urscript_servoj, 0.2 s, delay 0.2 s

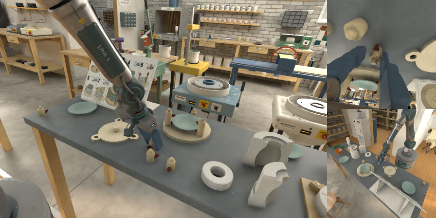R joints 25 20 128 9 11 -13, 485 -210 887, 34 -13 -93, 35 94 0, 40. Torso joints 118. Base. Camera -14 -467 1316, 82 34 -46, 41 -91 6
servoj([0.4411, 0.3547, 2.2297, 0.1608, 0.1853, -0.2347])
rq_move(142)
set_torso([0.118])
set_base([0.000, 0.000, 0.0000])

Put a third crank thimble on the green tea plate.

servoj([0.4404, 0.3532, 2.2304, 0.1666, 0.1862, -0.2397])
rq_move(255)
